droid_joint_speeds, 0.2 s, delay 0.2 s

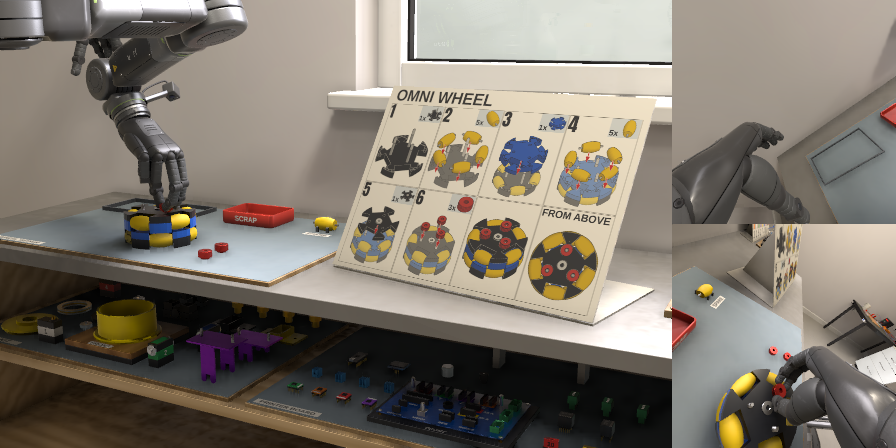R joints 95 10 -112 86 -88 105 0, 442 -102 81, 0 0 -100, -26 -97 0, 14, tips 15 33 124, 24 62 125, 7 61 125, -10 43 56, -22 42 51. L joints 73 25 -39 93 38 -103 37, 589 163 284, 0 0 -100, -100 0 0, 96, tips 15 12 123, 21 -106 124, 4 -106 125, -13 -107 122, -28 -104 102. Torso joints 252. Base. Camera -662 -1024 361, 86 47 -22, 48 -88 -1

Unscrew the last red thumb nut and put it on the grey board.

[0.27, 0.28, -0.33, 0.88, -1.01, -0.61, -1.20, 1.00, 0.000, 0.000, 0.000, 0.000, 0.000, 0.000, 0.000, 0.000, 0.000, 0.000, 0.000, 0.000, 0.000, 0.000, 0.000, 0.00, 0.00, 0.00, 0.00, 0.00, 0.00, 0.00, 0.00, 0.000, 0.000, 0.000, 0.000, 0.000, 0.000, 0.000, 0.000, 0.000, 0.000, 0.000, 0.000, 0.000, 0.000, 0.000, 0.000, 0.000, 0.000, 0.00]
